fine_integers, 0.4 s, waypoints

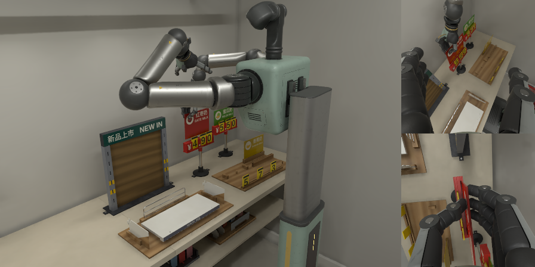R 642 -124 381, 16 25 -96, 99 -9 14, 0, tips 0 -9 144, 23 6 146, 0 6 146, -23 6 146. L 416 72 681, 37 -77 -52, -92 -40 -6, 126, tips 0 76 145, 23 -74 147, 0 -74 147, -23 -74 147. Base. Camera -582 1177 898, 62 -71 -33, -76 -65 -2
64174,-12444,38060,-22246,-20589,-4418,0,0,-876,14412,2303,591,14593,0,572,14621,-2303,562,14606,41585,7233,68146,19695,-13346,11511,12610,0,7575,14485,2303,-7409,14653,0,-7409,14653,-2303,-7409,14653,0,0,0

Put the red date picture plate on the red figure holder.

64030,-12348,37573,-22269,-20605,-4271,0,0,1616,12866,2303,-765,13921,0,-769,13935,-2303,-770,13914,41584,7265,68145,19693,-13358,11522,12610,0,7576,14485,2303,-7410,14652,0,-7410,14652,-2303,-7410,14652,2,5,1
